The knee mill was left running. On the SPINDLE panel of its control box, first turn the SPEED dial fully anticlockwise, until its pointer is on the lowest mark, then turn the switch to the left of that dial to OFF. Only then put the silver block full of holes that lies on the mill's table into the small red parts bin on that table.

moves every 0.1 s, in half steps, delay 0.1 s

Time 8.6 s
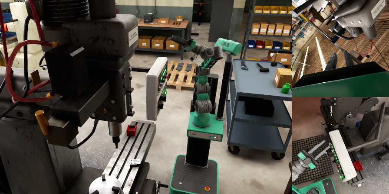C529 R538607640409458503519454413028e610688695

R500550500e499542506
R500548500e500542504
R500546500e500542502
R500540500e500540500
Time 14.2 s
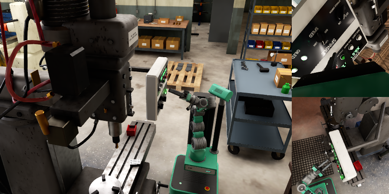C529 R538706640410458503519454413028e610787695

R500542500e500540500
R500540500e500538500
R500538500e500538500
R498536502e500538500
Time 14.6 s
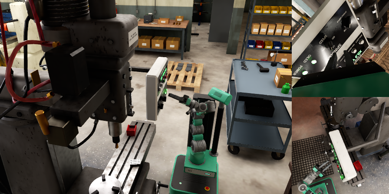C529 R538715640410458503519454413028e610795696

R498538500e502538500
R500538500e500538500
R500536500e500536498
R500536500e500536498
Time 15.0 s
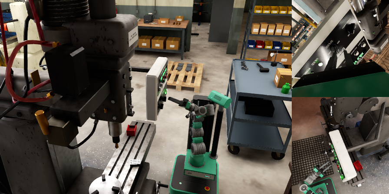C529 R538723640410458503519454413028e610803696

R500536500e500536498
R500526500e501534494
Re501524492
R500502500
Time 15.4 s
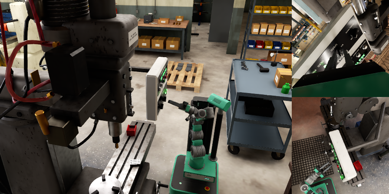C529 R538729640409458503519454413028e610811696

hold
hold
hold
hold
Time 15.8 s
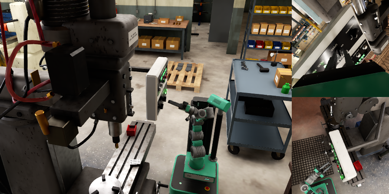C529 R538729640409458503519454413028e610812695

hold
hold
hold
hold
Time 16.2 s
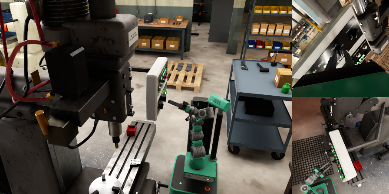C529 R538729640409458503519454413028e610812695

hold
hold
hold
hold
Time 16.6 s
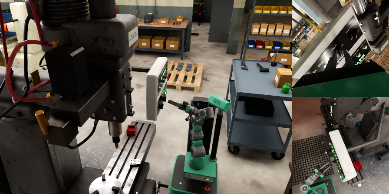C529 R538729640409458503519454413028e610812695

hold
hold
hold
hold
